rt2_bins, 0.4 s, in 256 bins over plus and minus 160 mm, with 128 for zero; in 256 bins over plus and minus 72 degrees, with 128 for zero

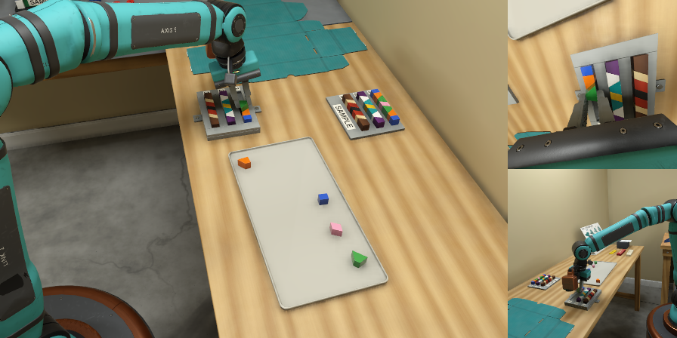R 732 167 47, 16 -7 -98, -91 38 -18, 18. Camera 215 -580 758, 41 55 -73, 80 -60 0

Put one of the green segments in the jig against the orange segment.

0 126 128 124 129 131 128 225
